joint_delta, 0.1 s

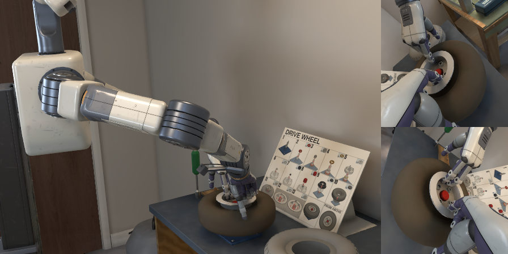R joints 79 44 -111 91 84 -28 -25, 561 -163 966, 14 -13 -98, 34 94 -8, 61, tips 15 -5 125, 15 98 126, 6 44 74, -10 40 66, -21 39 60. L joints 57 25 -77 83 73 -54 -24, 544 14 967, -2 8 -100, -27 96 8, 88, tips 15 5 124, 24 -99 125, 6 -99 125, -10 -40 66, -22 -39 60. Torso joints 880. Base. Camera 86 -1429 1562, 24 94 -24, 96 -26 -6

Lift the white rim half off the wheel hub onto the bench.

R504508500507484501517485t500500500i498484501m500500500r500500500l500500499 L500511502514497499503485t500500500i500512502m499507501r500500500l500500500 B500500500
